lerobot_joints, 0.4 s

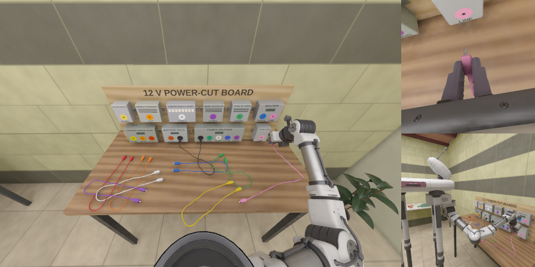R joints 78 68 -64 87 67 -81 -4, 799 -353 934, 53 4 -85, 6 -100 -1, 13. Torso joints 641. Base. Camera 255 5 1442, 76 4 -65, 6 -100 0
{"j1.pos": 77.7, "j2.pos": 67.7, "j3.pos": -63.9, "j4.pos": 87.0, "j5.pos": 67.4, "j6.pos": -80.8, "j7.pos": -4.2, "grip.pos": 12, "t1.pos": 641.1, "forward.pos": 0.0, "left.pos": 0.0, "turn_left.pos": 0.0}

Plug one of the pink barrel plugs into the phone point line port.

{"j1.pos": 70.5, "j2.pos": 65.4, "j3.pos": -65.7, "j4.pos": 75.4, "j5.pos": 64.1, "j6.pos": -73.1, "j7.pos": -8.1, "grip.pos": 0, "t1.pos": 641.6, "forward.pos": 0.0, "left.pos": 0.0, "turn_left.pos": 0.0}
